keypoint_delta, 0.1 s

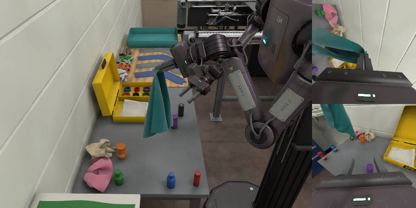R 138 713 1037, -76 42 -49, -54 0 84, 60. L 7 414 784, -85 47 26, -45 -88 14, 3. Base. Camera 905, -1 59 81, 100 2 0

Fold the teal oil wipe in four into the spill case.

R500500500500500500500500500 L500500500502504499498496500 B500500500
